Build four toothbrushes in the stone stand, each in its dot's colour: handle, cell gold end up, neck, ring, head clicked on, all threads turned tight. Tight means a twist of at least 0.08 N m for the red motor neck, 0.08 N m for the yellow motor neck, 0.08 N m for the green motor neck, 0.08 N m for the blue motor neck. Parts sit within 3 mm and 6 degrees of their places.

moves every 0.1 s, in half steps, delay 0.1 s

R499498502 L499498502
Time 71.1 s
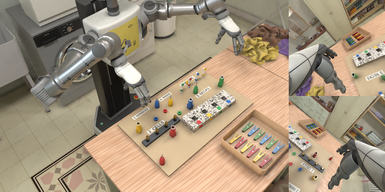C547 R478690434500600500570500429104t509490633i525612635m507613635r489613631e386683439 L587699514500600500430500571104t509510633i525388635m507387635r489387631e589696606

B500496500
B500485500
B500470500
B500457500
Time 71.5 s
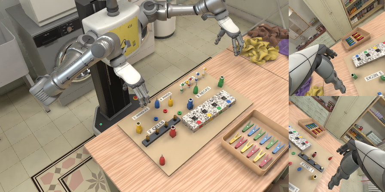C547 R476690432500600500570500429104t509490633i525612635m507613635r489613631e385683437 L586699513499600500430500571104t509510633i525388635m507387635r489387631e588695604

R488502493 L488496493 B500446500
B500440500
B500437500
B500440500
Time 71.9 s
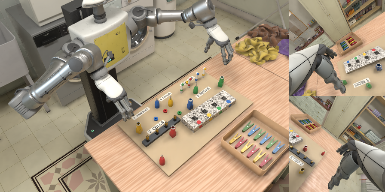C547 R459690415500600500570500429104t509490633i525612635m507613635r489613631e370683423 L568699495500600500430500571104t509510633i525388635m507387635r489387631e573696589

B500446500
B500455499
B500468499
B500483500
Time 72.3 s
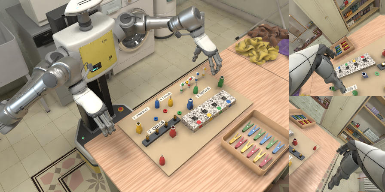C547 R443691400500600500570500429104t509490633i525612635m507613635r489613631e354683406 L553699480500600500430500571104t509510633i525388635m507387635r489387631e557696574

hold
hold
hold
hold
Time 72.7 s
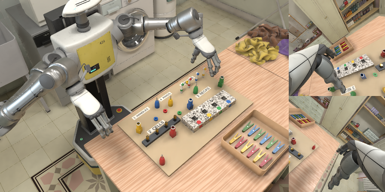C547 R443690400500600500570500429104t509490633i525612635m507613635r489613631e351683403 L552699480500600500430500571104t509510633i525388635m507387635r489387631e554696571

hold
hold
hold
hold
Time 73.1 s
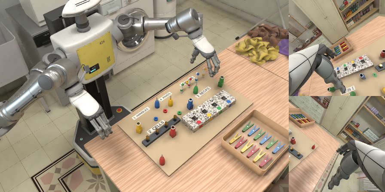C547 R442690399500600500570500429104t509490633i525612635m507613635r489613631e350683404 L551699479500600500430500571104t509510633i525388635m507387635r489387631e554696571

hold
Li498500500m499509500r500503500
Li496500500m499532493r499526500
Li493500500m499556471r499558481
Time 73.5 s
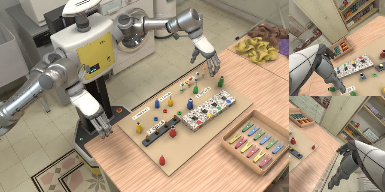C547 R442690399500600500570500429104t509490633i525612635m507613635r489613631e351683404 L552699479500600500430500571103t509510633i524387635m506394635r489390631e554696571

Li494500500m501550453r500561454
Lm503528456r501536447
Lr501511466
Lm500502491r501502488
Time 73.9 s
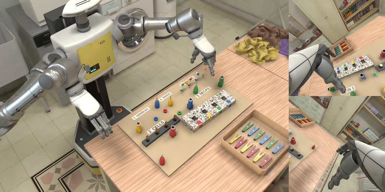C547 R442690399500600500570500429104t509490633i525612635m507613635r489613631e351683404 L552699479500600500430500571074t509510633i517388634m507452585r488456582e554696571

Li499500500r501501493
hold
hold
hold
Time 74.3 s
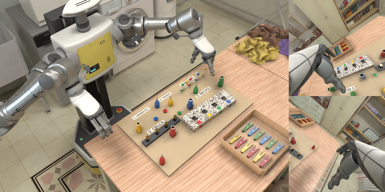C547 R442690399500600500570500429104t509490633i525612635m507613635r489613631e351683404 L552699479500600500430500571074t509510633i516388634m507453581r489457572e554696571

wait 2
R492498494 L490498490t501495501i500507501e499488492
R483498483500502500500 L479500475t501491501i500510501e497470485
R470504468500506500500 L463512457t502489501i500511501e495460475
R460512454500506500500 L451528442t502490500i500510500e494482457
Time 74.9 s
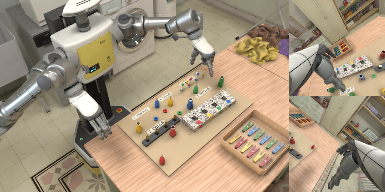C547 R441690397500600500570500428104t509490633i525612635m507613635r489613631e349683404 L550699476500600500430500571065t509505634i516395635m507453581r489457571e553692569

R455526445500508500500 L447544431t501491500i500510500
R455542445500508500500 L446556427t501491500i500511500
R459550452500506500500 L444562429t502490500i500511500
R468548463498506499500 L444562429t501491500i500511500
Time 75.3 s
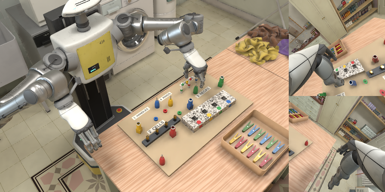C547 R432696386500600501566501425104t509490633i525612635m507613635r489613631e338685407 L540708463500600501430499571046t511492634i516408636m507453581r489457571e552692558

R480538481 L444562429t501491500i500510500
R489526491 L446562430t501491500i500505500
R496512499 L446562430t501493500i500505500
R499504502 L447562431t500501500i500502500e467532432
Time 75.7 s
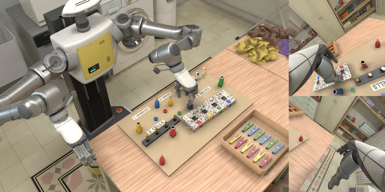C547 R427704380500600500564500423104t509490633i525612635m507613635r489613631e331686410 L528721447500600501430499571028t513481634i516421636m507453581r489457571e547700542

L451564440t501489497i502518496m500500498r500499499e468530441
L459562449t500499500i500502500m500500499r500499500
L472550467t500497500m500500501
L486536486m500500501r500500501
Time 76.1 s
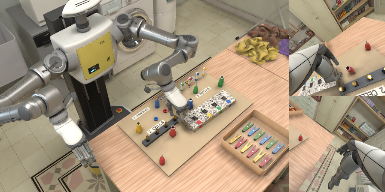C547 R427705380500600500564500423104t509490633i525612635m507613635r489613631e331687411 L518735433500600501430499571015t515473633i517432634m507453579r489456571e540706529

L495518496
L499508502
hold
hold
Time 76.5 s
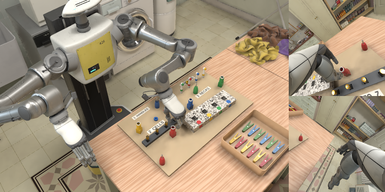C547 R427705380500600500564500423104t509490633i525612635m507613635r489613631e331687410 L516740431500600500430500571019t514474634i517425636m507453580r489456572e539709527

hold
hold
R501496506 L499496504
L501494506
R501496506
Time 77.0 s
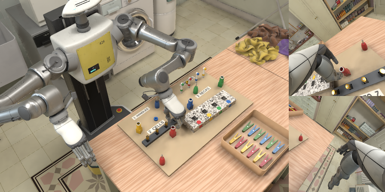C547 R427705380500600500564500423104t509490633i525612635m507613635r489613631e331687410 L516740431500600500430500571019t514474634i517425636m507453580r489456572e539709527

R499496504
hold
hold
L499506502
L497514500
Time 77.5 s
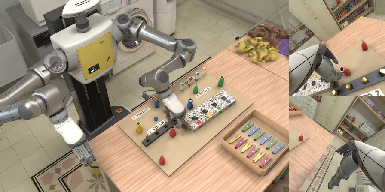C547 R427705381500600500564500423104t509490633i525612635m507613635r489613631e331687410 L516740431500600500430500571019t514474634i517425636m507453580r489456572e539709527

L499526502
L500532503
L499534504
L499528504
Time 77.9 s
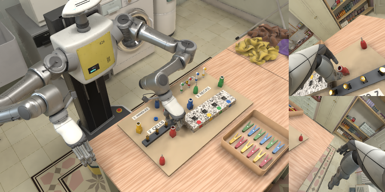C547 R427705381500600500564500423104t509490633i525612635m507613635r489613631e331687410 L516745431500600500430500571019t514474634i517425636m507453580r489456572e539712528

L500520503
L500514503
hold
hold
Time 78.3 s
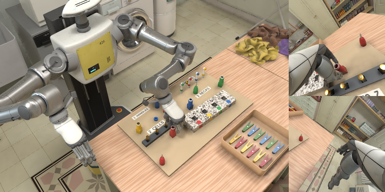C547 R427705381500600500564500423104t509490633i525612635m507613635r489613631e331687411 L516750431500600500430500571019t514474634i517425636m507453580r489456572e538716528

hold
L502498501t501497500i500504500
L502498501500502500500t501496500i500506500
L502498501t501496501i500506500
L500498503498502499500t501496501i500506500
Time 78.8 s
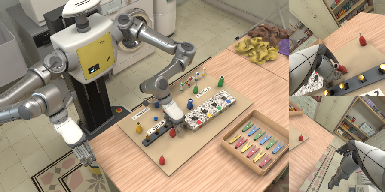C547 R427705381500600500564500423104t509490633i525612635m507613635r489613631e331687411 L516750431500600500430500572015t515472634i517428636m507453580r489456572e538716528

L500498503498502499500t501496500i500506500
L500498503500504500500t501494500i500506500
L500498503t500496499i500504499
L500496503499502502500t501490497i502509496m500500498r500500498
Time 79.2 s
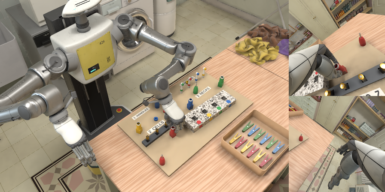C547 R427705381500600500564500423104t509490633i525612635m507613635r489613631e331687410 L516750431501600500432500573010t515469635i516433636m507453580r489456572e539716529

L502484504t501485495i502514494m500500496r500500497
L506466508t501484495i502515495r500500497e506476502
L528452523t501485496i502514496m500500497r500500497
L554446539498502499500t501486496m500500497r500500497
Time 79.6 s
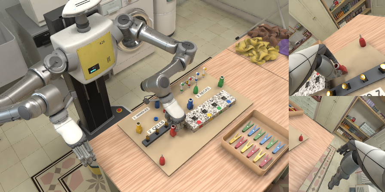C547 R427705381500600500564500423104t509490633i525612635m507613635r489613631e331687410 L517747431500600500432500574008t516467634i517434635m507453577r489456569e539714529

L578452553t501486496m500500497r500500497
L587462561498502499500t501486496m500500497r500500497
L587474561t501486496m500500497r500499497
L580486554t501486496m500500497r500499497e526488570
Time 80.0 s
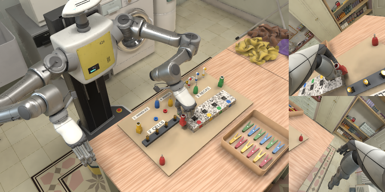C547 R427705381501600500564500423104t509490633i525612635m507613635r489613631e331687411 L531738440501600499433502574008t516467634i517434635m507452573r489456565e546709542

L557502538t501486496m500500497r500499497
L532514524t501486496m500500497
L514516511498500499500t501486496m500499497r500499498
L505510507t501486496
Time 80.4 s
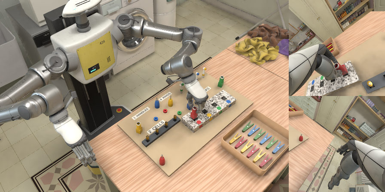C547 R427705381500600500564500423104t509490633i525612635m507613635r489613631e331687411 L543738448501600498433502575008t516467634i517434635m507452570r489455561e550708553

L499504504t501486496r499499499
Lt501486496
Lt500486496
Lt500486496
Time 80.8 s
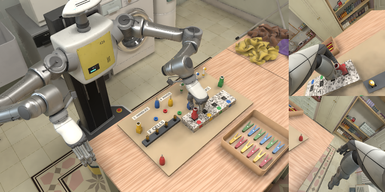C547 R427705381500600500564500423104t509490633i525612635m507613635r489613631e331687411 L544739449501600498433502575008t516467634i517434635m507451568r488454560e550709554

L500500503500502500500t500486496
L500502503500506500500t500486496
L502504504500510500500t500486496
L500506503500508500500t500486496
L500508503t500486496
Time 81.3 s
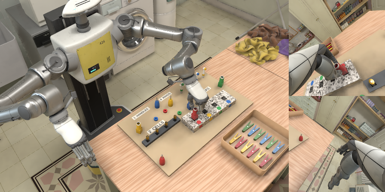C547 R427705381500600500564500423104t509490633i525612635m507613635r489613631e331687411 L544740449501600498436502577008t516467634i517434635m507451568r488454560e550709555

L500508503t500486496
L500508503t500486496
L500510503t500486496
L500510503t500486496
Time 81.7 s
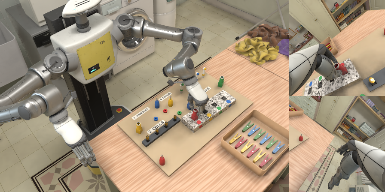C547 R427705381500600500564500423104t509490633i525612635m507613635r489613631e331687411 L544742449501600498438502578008t516467634i517434635m507451568r488454560e550711555

L500510503t500486496
L497510503t500486496
L497510503t500486496
L500510503t500486496
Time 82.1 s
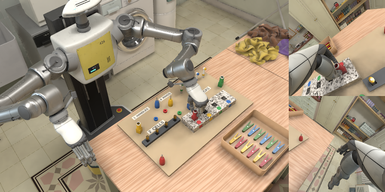C547 R427705381500600500564500423104t509490633i525612635m507613635r489613631e331687411 L544744449501600498438502578008t516467634i517434635m507451568r488454560e550712555

L500510503t500486496
L500510503t500486496
L500508503t500486496
L500508503t500486496
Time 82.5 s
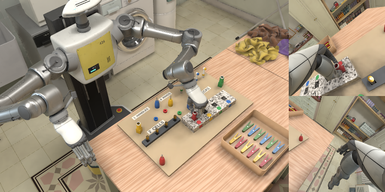C547 R427705381500600500564500423104t509490633i525612635m507613635r489613631e331687411 L544747449501600498438502578008t516467634i517434635m507451568r488454560e550714556

Lt500486496
Lt500486496
Lt500486496
Lt500486496
L500500503t500489497i502511496
Lt500496499i501504499
L500500503500498500500t500501500i500499500
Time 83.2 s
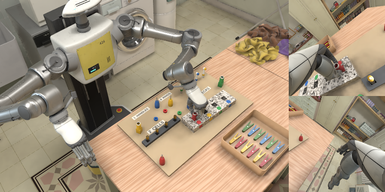C547 R427705381500600500564500423104t509490633i525612635m507613635r489613631e331687411 L544748449501600498438502578008t516467634i517434635m507451568r488454560e550714556

hold
L500498503500498500500t500501500
L499498504500498500500t500501500i500499500
L499498504500498500500t500503500i500497500
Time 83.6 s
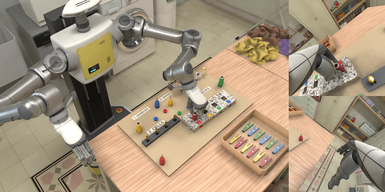C547 R427705381500600500564500423104t509490633i525612635m507613635r489613631e331687411 L544748449501600498437502577011t515469634i517432636m507451568r488454560e550714555

L500498503500498500500t499506500i499492500m500501503r500501503
L500492503500496500500m500501505r500501506
L500480503t500502500m500501508
L496466502i500499500m500501506r501501506
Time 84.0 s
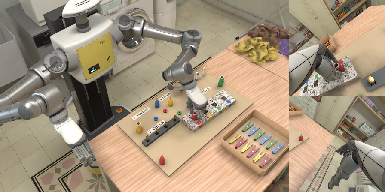C547 R427705381500600500564500423104t509490633i525612635m507613635r489613631e331687411 L544748449501600499435502576019t514474634i516425636m507452571r488455563e550714555

L486448501m500499504r501501505
L468438498m500500502r500502504e499460479
L438450491m499500502e492470460
L412472488502498501500m499500502r500500501e485488446
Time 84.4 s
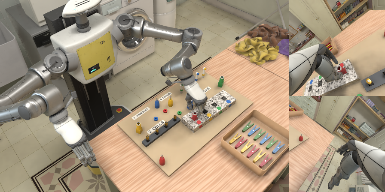C547 R427705381500600500564500423104t509490633i525612635m507613635r489613631e331687411 L541739449501600498435502576020t514474634i516424636m507453577r489456570e550709553

L398492486502496501500m500500502r500500501e480502440
L393498485m500500502e476500437
L393498485500498500500m500500502e472500433
L395496487502496501500e466506428
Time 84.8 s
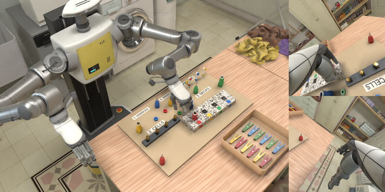C547 R427705381500600500564500423104t509490633i525612635m507613635r489613631e331687411 L521736445501600499433502574019t514474634i516424636m507453579r489457571e546707541

L395498487e466488431
L393498485502498501500e465462433
L393498485e463434434
L398500486502496501500e461424437
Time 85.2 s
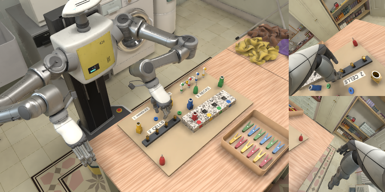C547 R427705381500600500564500423104t509490633i525612635m507613635r489613631e331686411 L499735442501600499432501573019t514474634i516424636m507453580r489457571e539704527

L405506490e457440442
L418512490499498502500e456454449
L443522495e469482465
L471520497e482498480
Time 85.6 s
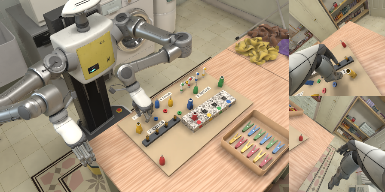C547 R427705381500600500564500423104t509490633i525612635m507613635r489613631e331687410 L479737439501600500430501572019t514474634i516424636m507453580r489457571e530691515

L489516501
hold
hold
hold
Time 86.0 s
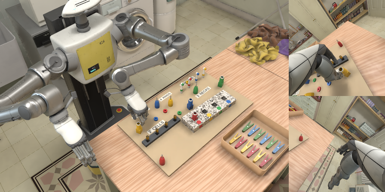C547 R427705381500600500564500423104t509490633i525612635m507613635r489613631e331687410 L475741438500600500430500571019t514474634i516424636m507453580r489457571e528691512

L502508504
L502522504
L502534504
L500538503
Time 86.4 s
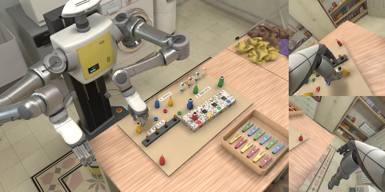C547 R427705381500600500564500423104t509490633i525612635m507613635r489613631e331686410 L475744438500600500430500572019t514474634i516424636m507453580r489457571e528692512

L500532503
L500522503
L500510503
hold
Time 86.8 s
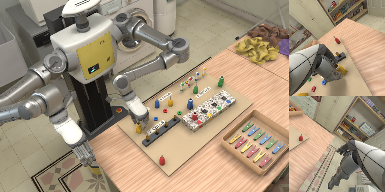C547 R427705381500600500564500423104t509490633i525612635m507613635r489613631e331686410 L475750438500600500430500572019t514474634i516424636m507453580r489457571e528697512

hold
Lt500498500i500503500
Lt501495500i500506500
L500498503500502500500t501495500i500506500
Lt501495500i500507500
L500498503500502500500t501496500i501507500
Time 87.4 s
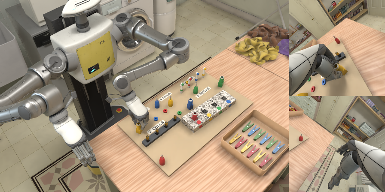C547 R427705381500600500564500423104t509490633i525612635m507613635r489613631e331686410 L475750438500600500430500572013t515470634i516429636m507453580r489457571e528697512

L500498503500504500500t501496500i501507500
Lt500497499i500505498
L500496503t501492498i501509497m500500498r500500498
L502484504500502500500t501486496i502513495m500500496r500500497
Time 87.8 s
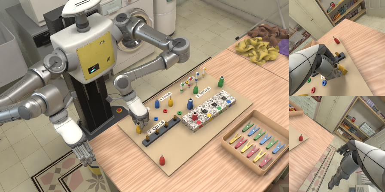C547 R427705381500600500564500423104t509490633i525612635m507613635r489613631e331686410 L476750438500600500432500573009t515468635i517433636m507453580r489457571e529697513

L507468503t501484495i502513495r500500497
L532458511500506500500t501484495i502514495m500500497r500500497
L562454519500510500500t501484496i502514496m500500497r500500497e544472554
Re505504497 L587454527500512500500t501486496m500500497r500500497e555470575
